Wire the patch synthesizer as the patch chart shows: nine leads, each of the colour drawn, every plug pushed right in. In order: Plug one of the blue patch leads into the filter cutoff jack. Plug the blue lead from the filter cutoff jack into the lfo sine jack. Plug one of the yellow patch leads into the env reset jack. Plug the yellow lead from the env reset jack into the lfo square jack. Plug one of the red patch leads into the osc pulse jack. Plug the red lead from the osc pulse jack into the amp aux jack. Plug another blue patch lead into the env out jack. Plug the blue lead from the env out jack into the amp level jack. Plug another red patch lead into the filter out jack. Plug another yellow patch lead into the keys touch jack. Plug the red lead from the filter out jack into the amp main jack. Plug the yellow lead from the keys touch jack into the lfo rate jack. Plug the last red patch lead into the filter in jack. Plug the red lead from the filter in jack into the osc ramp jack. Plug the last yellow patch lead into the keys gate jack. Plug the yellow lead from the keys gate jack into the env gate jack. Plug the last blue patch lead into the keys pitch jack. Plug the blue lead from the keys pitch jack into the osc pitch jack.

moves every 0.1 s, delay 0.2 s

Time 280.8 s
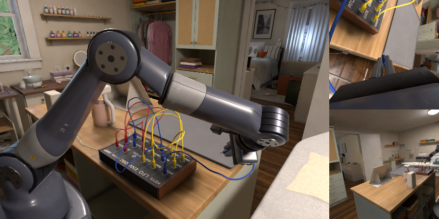C520 R550585382493571570485429569011e478505350

R459494470500472469500
R458495471500471470500
R456496476499469470500
R455497483499468470500
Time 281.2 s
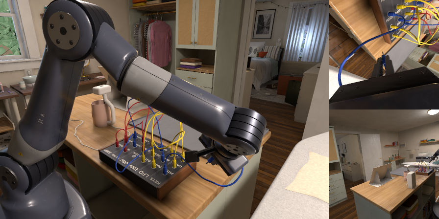C520 R533582369498572569431449551011e464495345

R452498493499469470500
R448499503499470472500
R445500514498476478500
R444501523499487488500
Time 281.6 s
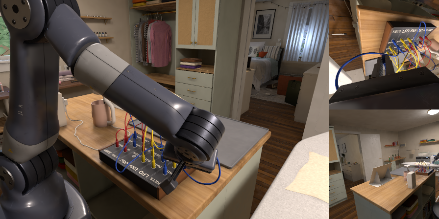C520 R512581365499574567401489511011e447487347

R446501532500495495500
R450500539500499499500
R455500544500502501500
R459500548500504501500
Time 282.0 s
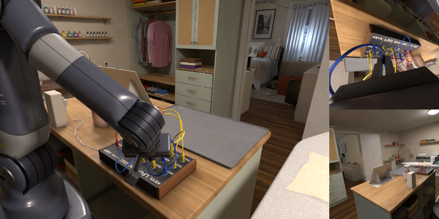C520 R488582378500575566400501500011e426482354

R468501551501508500500
R480504553501515500500
R490510550501519501500
R498523540502519501500
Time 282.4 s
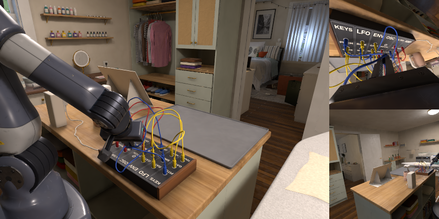C520 R474583400509575565401501513011e406482355

R504532527502515501500
R505532513501508501500
R503524504
R502512500500501500500
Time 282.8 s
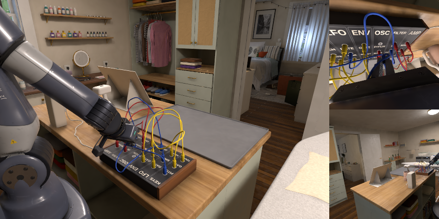C520 R474595412522574563406500533011e416482356

hold
hold
hold
hold
hold
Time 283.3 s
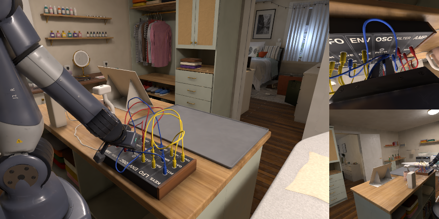C520 R474598412522575563406500533011e421482358

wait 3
R501501500
hold
R501500500
hold
hold
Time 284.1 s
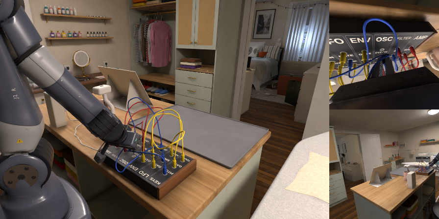C520 R475598412522575563406500533011e421482358

R500495501496500502500
R499490501491500504500
R499488501489500504500
R500487501488500504500
R501485501486500505500
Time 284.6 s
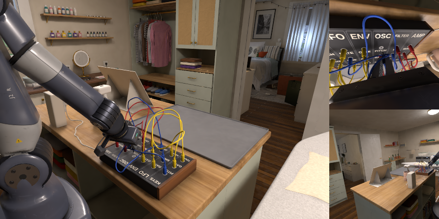C520 R474595413519581555406500533011e415482355

R501483500484500506500
R501484500485500505500
R501487500488501504500
R501493499493501503500
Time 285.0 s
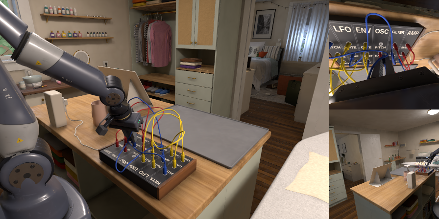C520 R475587413513592536406500533011e413482352

hold
hold
hold
hold
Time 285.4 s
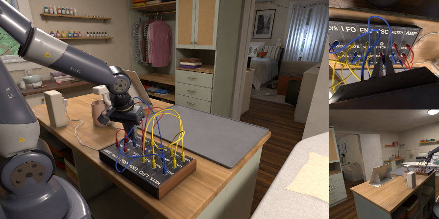C520 R475586413511595530406500534011e413482353

hold
hold
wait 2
R500506500507499498500
R499512499514499495500
